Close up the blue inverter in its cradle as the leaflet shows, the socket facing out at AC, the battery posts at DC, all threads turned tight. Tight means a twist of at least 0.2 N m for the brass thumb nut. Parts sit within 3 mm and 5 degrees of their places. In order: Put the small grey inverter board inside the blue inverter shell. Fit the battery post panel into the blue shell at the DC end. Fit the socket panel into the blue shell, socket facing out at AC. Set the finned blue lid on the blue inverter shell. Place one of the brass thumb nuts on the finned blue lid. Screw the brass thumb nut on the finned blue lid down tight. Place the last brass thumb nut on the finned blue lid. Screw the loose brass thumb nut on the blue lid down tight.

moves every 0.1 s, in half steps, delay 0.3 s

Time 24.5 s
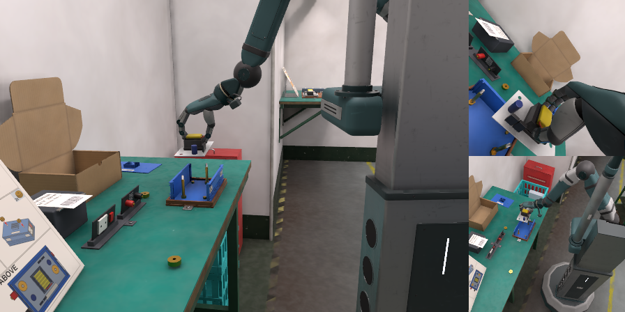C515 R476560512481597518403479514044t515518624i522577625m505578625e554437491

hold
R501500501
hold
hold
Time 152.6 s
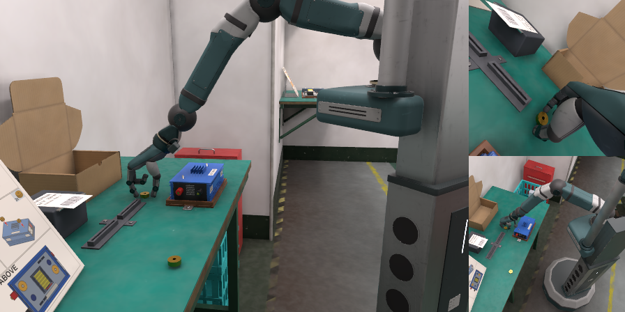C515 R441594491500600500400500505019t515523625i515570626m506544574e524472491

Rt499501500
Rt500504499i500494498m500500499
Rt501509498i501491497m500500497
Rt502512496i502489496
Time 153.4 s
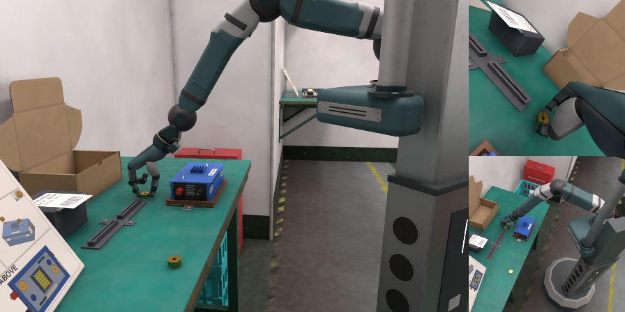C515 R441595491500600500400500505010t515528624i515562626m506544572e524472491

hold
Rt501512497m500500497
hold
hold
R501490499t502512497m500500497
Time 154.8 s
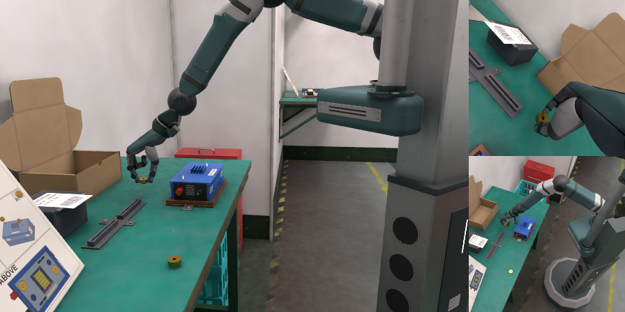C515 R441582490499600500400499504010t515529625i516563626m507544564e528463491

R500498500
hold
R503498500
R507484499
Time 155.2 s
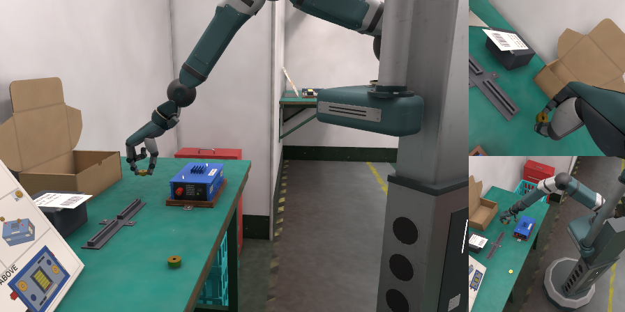C515 R441578490499600500400499504010t515529625i516563626m507544564e529460491

R516468496
R524452494
R534440490500498500500
R553446486
R570458481500496497500
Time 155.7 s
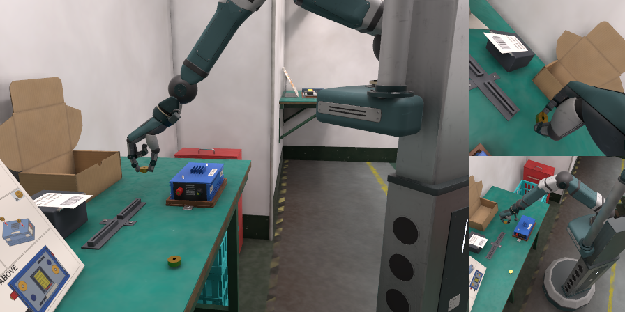C515 R443575490499600500400499504010t515529625i516563626m507544564e531457490

R581476478500496497500
R584494478500496497500
R568514482
R547530488499498499500
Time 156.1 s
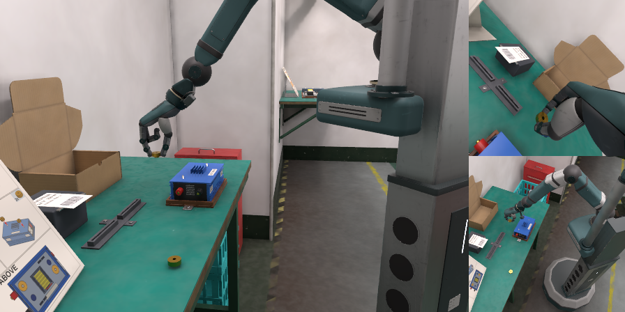C515 R454564487499600500400499502010t515529625i516563626m507544564e540444489

R524536494
R509532497
R501518499
hold
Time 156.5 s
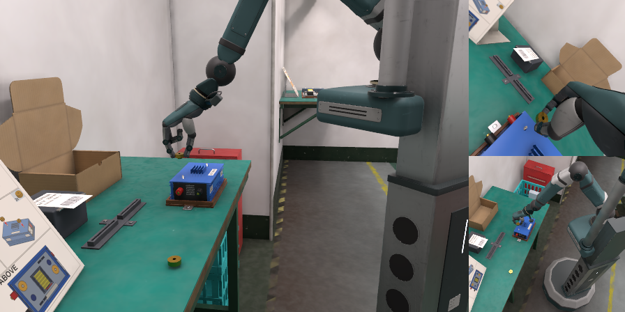C515 R469566484500600500400500500010t515529625i516563626m507544564e544439488

hold
R500508500
R499518501
R499520501501498501500
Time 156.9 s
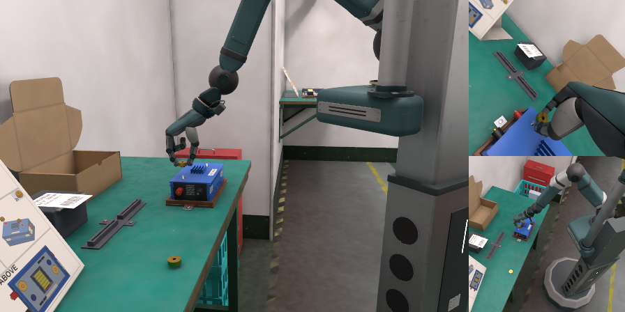C515 R470570483500600500400500500010t515529625i516563626m507544564e542441487

R499518501
R500516500
R500512500
R500506500
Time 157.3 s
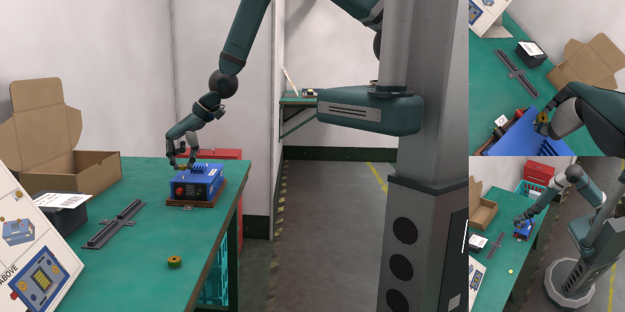C515 R469573484500600500400500499010t515529625i516563626m507544564e540443487

Rt503512497m500501499
hold
hold
R500500500
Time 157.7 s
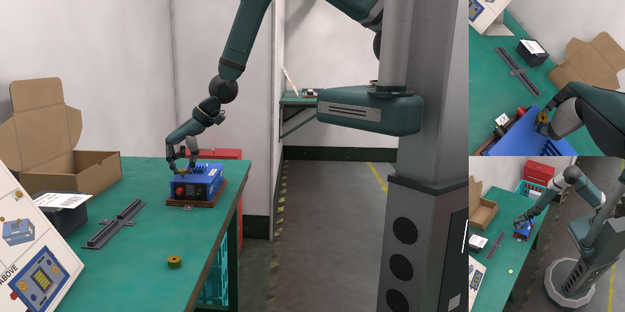C515 R469576484500600501400500499010t515529625i516563626m507544564e539445487

R500502500
R501504499
R501506499
R501506501499502499500
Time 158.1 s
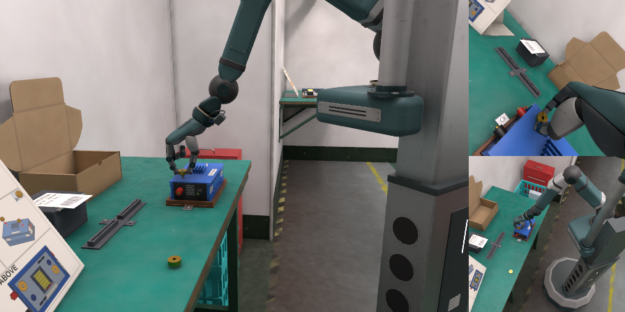C515 R469576484500600501400500499011t517528625i516563626m507545563e539445487

R501506501
hold
hold
R501502501494508500500
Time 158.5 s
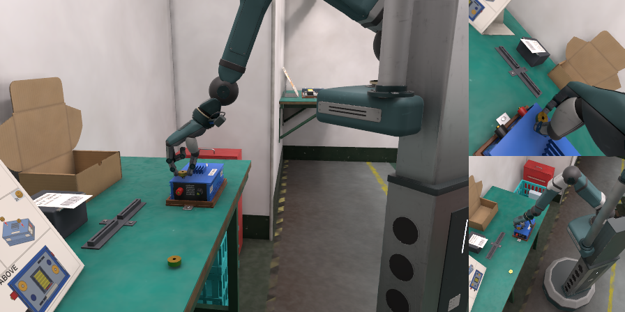C515 R469577484500600500400500500011t517529625i516563626m507545563e538446487

R501502501487518501500
R503502503484522501500
R501502504486520502500
R501502504486520502500
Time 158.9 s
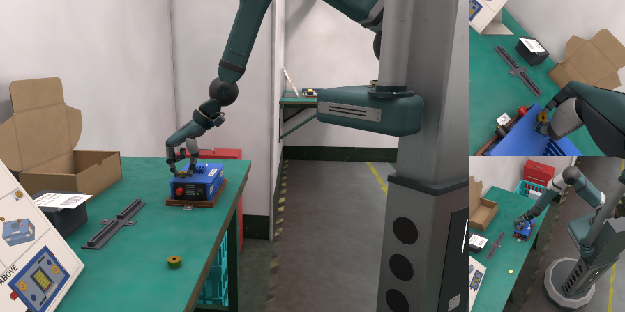C515 R469577484500600498400500502010t516529625i516563626m507545563e538446487

R503502503486520502500
R501502501490512501500
hold
hold
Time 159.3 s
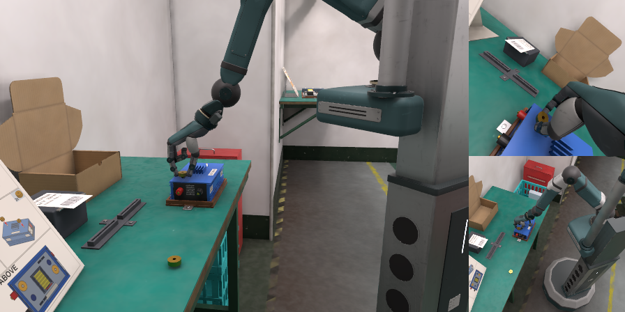C515 R470577484497599487402500518010t516529624i516563626m507545563e538446488

R500502500500500500500t502508498i501491497
Rt500503499i500497499
Rt500499500i500501500
Rt500497500i500503500
Rt500495500i500505500
hold
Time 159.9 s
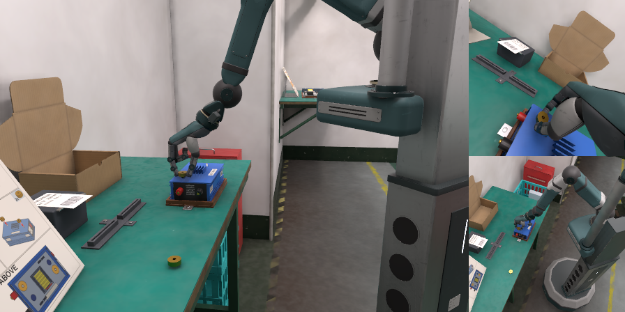C515 R470578484496599483403500524011t515528624i515564626m507545563e538446489

Rt500499500i500503500m500499502
Rm500499505
R500498500501498501500m500500506
R500498500506492500500i500499500m500500506
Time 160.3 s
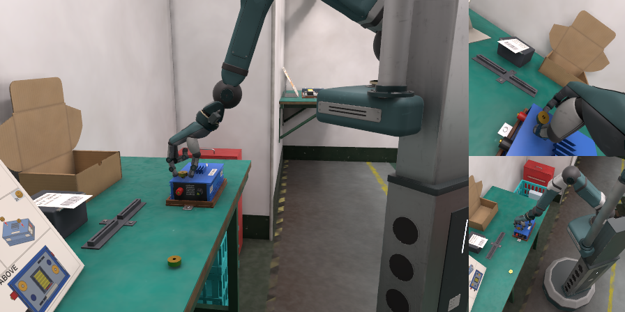C515 R470578484496599483403500524018t515524624i515568626m507545563e538447489

R500498497511484497500m500500506
R499498496514478498500m500500502
R499500496516478499500m500500502
R500500497514478498500m500500502
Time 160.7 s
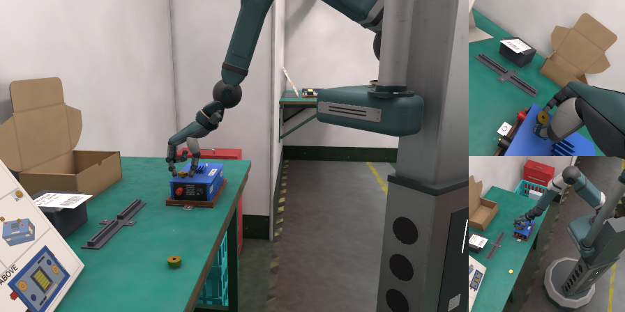C515 R470578484497599486402500519017t515525624i516569626m507544570e538446488

R500500497514480498500
R499498487507486499500
R503500477503492500500
R510500479500494500500
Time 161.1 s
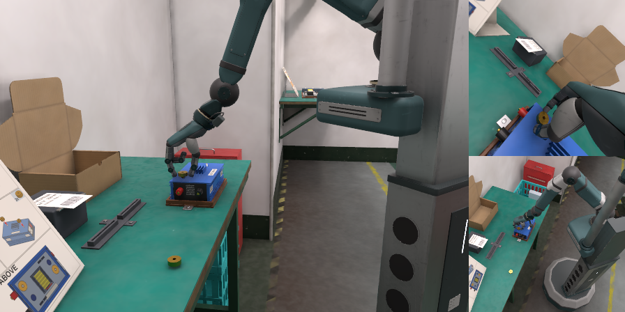C515 R469578483500600498400500503016t515525624i516568626m507544573e538446488

R517500492500498500500
R513500526500506500500
R500500552500512500500
R482500542
